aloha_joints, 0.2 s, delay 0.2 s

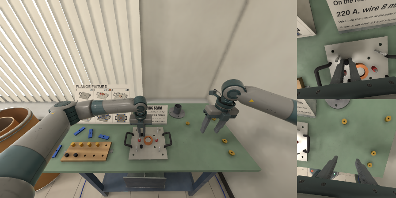R joints 79 63 -72 124 -89 100 -120, 488 -338 297, 0 0 -100, 0 -100 0, 66. L joints 77 23 -88 105 78 -90 83, 548 43 176, 0 0 -100, 0 -100 0, 16. Torso joints 716. Base. Head 0 35. Camera 143 -2 758, 81 0 -58, 0 -100 0
[1.347, 0.394, -1.537, 1.838, 1.355, -1.576, 1.442, 0.13, 1.383, 1.104, -1.254, 2.162, -1.561, 1.737, -2.097, 0.51, 0.716, 0.000, 0.000, 0.000, 0.000, 0.619]

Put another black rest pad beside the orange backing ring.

[1.348, 0.394, -1.537, 1.837, 1.356, -1.577, 1.442, 0.25, 1.383, 1.104, -1.253, 2.163, -1.560, 1.737, -2.096, 0.51, 0.716, 0.000, 0.000, 0.000, 0.001, 0.619]
